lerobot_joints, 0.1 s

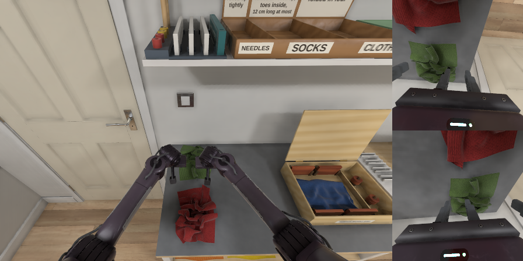R joints 31 6 -37 67 -21 -66 55, 628 -54 909, 42 0 -91, 0 100 0, 36. L joints 24 6 -26 73 -15 -69 40, 628 99 919, 42 0 -91, 0 100 0, 36. Torso joints 881. Base. Head 0 42. Camera 140 0 1599, 74 0 -67, 0 -100 0
{"right_j1.pos": 30.9, "right_j2.pos": 6.3, "right_j3.pos": -36.7, "right_j4.pos": 66.7, "right_j5.pos": -20.9, "right_j6.pos": -66.3, "right_j7.pos": 55.4, "right_grip.pos": 32, "left_j1.pos": 24.3, "left_j2.pos": 6.2, "left_j3.pos": -25.9, "left_j4.pos": 73.1, "left_j5.pos": -14.6, "left_j6.pos": -68.9, "left_j7.pos": 39.7, "left_grip.pos": 32, "t1.pos": 881.3, "forward.pos": 0.0, "left.pos": 0.0, "turn_left.pos": 0.0, "pan.pos": -0.1, "tilt.pos": 42.0}

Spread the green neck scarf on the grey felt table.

{"right_j1.pos": 31.0, "right_j2.pos": 6.2, "right_j3.pos": -36.9, "right_j4.pos": 66.4, "right_j5.pos": -20.7, "right_j6.pos": -66.0, "right_j7.pos": 55.4, "right_grip.pos": 32, "left_j1.pos": 24.3, "left_j2.pos": 6.2, "left_j3.pos": -26.0, "left_j4.pos": 72.9, "left_j5.pos": -14.5, "left_j6.pos": -68.7, "left_j7.pos": 39.7, "left_grip.pos": 32, "t1.pos": 881.3, "forward.pos": 0.0, "left.pos": -0.2, "turn_left.pos": 0.0, "pan.pos": 0.0, "tilt.pos": 42.1}
